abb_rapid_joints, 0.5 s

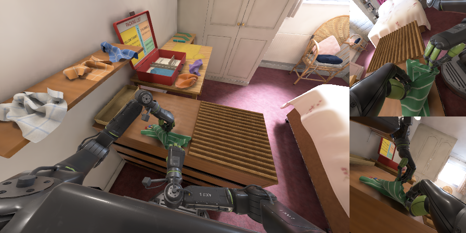R joints 27 11 -96 108 -50 -90 99, 342 89 737, 60 24 -77, 79 -4 61, 0, tips 15 47 121, 21 58 126, 4 54 124, -13 51 122, -27 53 109. L joints 33 28 -28 98 67 -93 -37, 436 139 769, -14 6 -99, -24 97 10, 0, tips 15 -46 121, 20 -59 125, 4 -58 124, -12 -55 122, -27 -57 109. Torso joints 344. Base. Head 12 50. Camera 97 17 1309, 63 13 -77, 21 -98 0
T_ROB_R: MoveAbsJ [26.8,11.0,-96.4,108.2,-50.3,-89.7,98.9], vmax, fine, tool0;
T_ROB_R: g_MoveTo 0.0;
T_ROB_R: Set_thumb [15.1,46.8,121.0];
T_ROB_R: Set_index [21.4,57.9,125.8];
T_ROB_R: Set_middle [3.8,53.6,123.7];
T_ROB_R: Set_ring [-12.5,50.9,122.0];
T_ROB_R: Set_little [-27.0,53.0,109.4];
T_ROB_L: MoveAbsJ [32.7,28.4,-28.2,97.5,67.2,-92.6,-36.7], vmax, fine, tool0;
T_ROB_L: g_MoveTo 0.0;
T_ROB_L: Set_thumb [15.2,-46.1,121.3];
T_ROB_L: Set_index [20.5,-59.0,125.2];
T_ROB_L: Set_middle [3.8,-57.7,123.6];
T_ROB_L: Set_ring [-12.2,-55.1,121.7];
T_ROB_L: Set_little [-27.3,-56.8,109.2];
Set_torso [344.5];
Set_base [0.0,0.0,0.0];
Set_head [11.9,50.0];

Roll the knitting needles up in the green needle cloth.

T_ROB_R: MoveAbsJ [27.3,11.5,-95.6,109.5,-48.9,-88.2,99.0], vmax, fine, tool0;
T_ROB_R: Set_thumb [18.1,64.8,112.0];
T_ROB_R: Set_index [20.0,41.1,118.8];
T_ROB_R: Set_middle [4.4,50.8,122.0];
T_ROB_R: Set_ring [-12.5,50.8,122.0];
T_ROB_R: Set_little [-27.1,52.9,109.4];
T_ROB_L: MoveAbsJ [25.9,31.3,-20.7,104.0,67.6,-88.0,-25.1], vmax, fine, tool0;
T_ROB_L: Set_thumb [16.8,-57.0,116.4];
T_ROB_L: Set_index [20.0,-48.0,121.2];
T_ROB_L: Set_middle [3.9,-56.1,122.9];
T_ROB_L: Set_ring [-12.2,-55.0,121.7];
T_ROB_L: Set_little [-27.2,-56.8,109.3];
Set_head [11.8,50.0];
